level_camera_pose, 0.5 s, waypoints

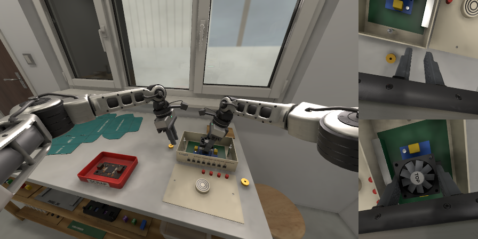R 131 366 436, -30 95 7, 23 0 97, 59. L -21 321 410, 30 95 -7, -23 0 -97, 23. Base. Camera 428, 0 48 88, 100 0 0
R533591359470595507523500597059 L495580353530595493477500403023 B500500500

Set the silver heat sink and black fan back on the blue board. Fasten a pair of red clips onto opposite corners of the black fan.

R533596359470595507523500597047
